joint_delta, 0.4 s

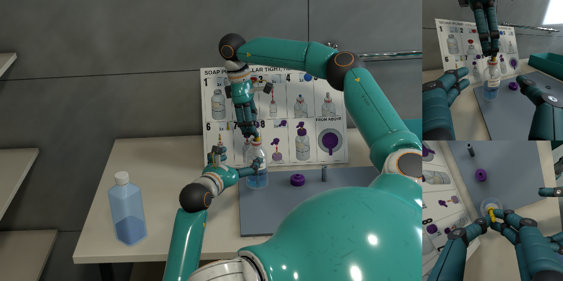R joints 138 55 -102 58 -62 103 82, 602 -239 978, -18 -7 -98, -59 80 5, 0, tips 0 -7 144, 12 9 147, -12 2 144. L joints 65 13 -22 109 -136 49 -99, 547 -152 952, 45 -89 -9, -89 -45 0, 83, tips 0 51 145, 12 -50 147, -12 -49 146. Torso joints 356. Base. Camera -578 674 1768, 73 -48 -48, -58 -81 -7

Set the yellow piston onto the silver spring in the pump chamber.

R486507499522495479509500t500508495i500488495m500497499 L501500500499501500500501t500501500i500500500m500500500 B500500500
